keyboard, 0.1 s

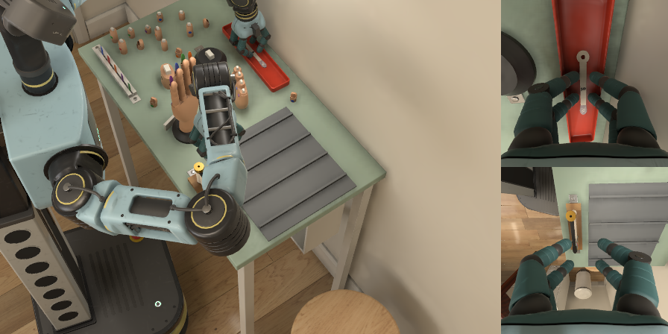R -79 1256 844, 0 100 0, 83 0 56, 35, tips 18 -25 131, 19 26 131, -19 25 131, -19 -25 131. L -5 1424 1279, 9 99 6, 83 -11 54, 13, tips 19 14 131, 19 -15 131, -19 -16 130, -19 13 131. Base. Camera 2227, 0 85 53, 100 1 0

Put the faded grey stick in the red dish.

R> x1 L> r5
